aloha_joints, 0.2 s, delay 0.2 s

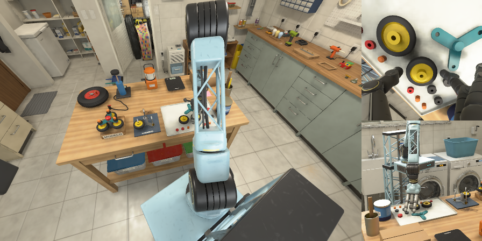R joints 28 37 -10 116 12 29 8, 534 -344 918, 0 0 -100, 58 -82 0, 93, tips 0 -59 176, 30 125 156, 0 57 178, -30 125 157. Torso joints 563. Camera 4 159 1711, 54 -37 -76, -56 -83 0
[0.488, 0.638, -0.170, 2.017, 0.210, 0.505, 0.148, 0.61, 0.000, -0.059, 0.176, 0.030, 0.125, 0.156, 0.000, 0.057, 0.178, -0.030, 0.125, 0.157, 0.563]

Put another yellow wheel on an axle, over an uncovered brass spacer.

[0.491, 0.643, -0.168, 2.017, 0.212, 0.497, 0.146, 0.58, 0.000, -0.056, 0.176, 0.030, 0.126, 0.156, 0.000, 0.053, 0.178, -0.030, 0.125, 0.156, 0.563]
